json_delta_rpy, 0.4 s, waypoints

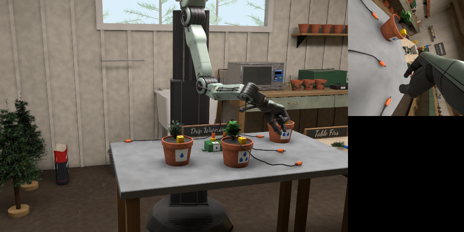R 485 412 147, 28 43 -86, -70 71 12, 14, tips 19 33 149, 20 79 150, 8 52 89, -13 48 79. Base. Camera 1983 -127 543, -98 1 -21, 1 100 0

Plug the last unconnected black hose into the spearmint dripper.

{"arm": {"position": {"x": -96.1, "y": 29.2, "z": -68.9}, "rotation": {"roll": 6.6, "pitch": -10.0, "yaw": 12.0}, "thumb": {"thumb_x": -0.6, "thumb_y": -0.5, "thumb_z": -0.1}, "index": {"index_x": -0.3, "index_y": 0.7, "index_z": 0.1}, "middle": {"middle_x": -0.1, "middle_y": -0.1, "middle_z": 0.1}, "ring": {"ring_x": 0.0, "ring_y": 0.0, "ring_z": -0.6}}, "base": {"forward": -0.1, "left": 0.0, "turn_left": 0.0}}
